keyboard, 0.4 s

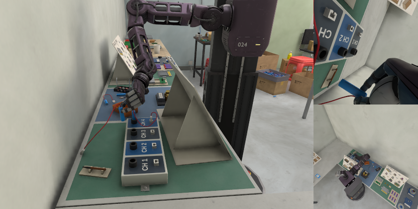R -117 318 665, -77 44 -47, 54 5 -84, 4, tips 14 27 105, 13 49 105, 6 38 53, -9 36 48, -18 35 43. Base. Camera 460, 0 41 91, 100 0 0

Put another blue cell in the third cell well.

> d29 f33 w12 k2 q1 j4 x4
